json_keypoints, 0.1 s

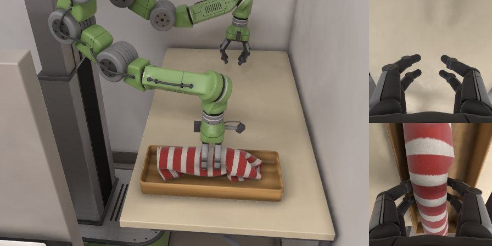R 425 -324 864, -1 1 -100, 3 -100 -1, 53, tips 18 -36 146, 18 33 146, -18 35 147, -18 -33 146. L 475 231 909, -9 0 -100, 100 2 -9, 40, tips 18 28 146, 18 -28 147, -18 -28 147, -18 28 146. Base. Camera 462 -1196 1655, -11 79 -60, 99 12 -1
{"right": {"points": [426.1, -325.0, 983.6, 424.1, -287.8, 863.9, 426.6, -360.4, 863.3], "thumb": [18.4, -35.6, 146.1], "index": [18.4, 33.0, 146.2], "middle": [-18.4, 35.3, 146.8], "ring": [-18.4, -33.1, 146.2]}, "left": {"points": [486.7, 230.9, 1028.4, 505.2, 231.2, 906.2, 445.6, 229.8, 911.8], "thumb": [18.4, 28.2, 146.4], "index": [18.4, -27.7, 146.7], "middle": [-18.4, -27.8, 146.6], "ring": [-18.4, 27.7, 146.4]}, "base": [0.0, 0.0, 0.000]}

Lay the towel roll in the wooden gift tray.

{"right": {"points": [417.4, -338.8, 964.5, 415.3, -309.6, 844.6, 417.4, -367.2, 844.4], "thumb": [18.5, -4.4, 136.0], "index": [18.4, -12.8, 126.2], "middle": [-18.4, -12.2, 126.1], "ring": [-18.4, 11.4, 126.5]}, "left": {"points": [486.5, 231.2, 1028.5, 505.3, 231.5, 906.2, 445.1, 230.0, 911.9], "thumb": [18.4, 28.6, 146.3], "index": [18.4, -27.7, 146.3], "middle": [-18.4, -28.1, 146.2], "ring": [-18.4, 28.0, 146.1]}, "base": [0.0, -0.1, 0.000]}
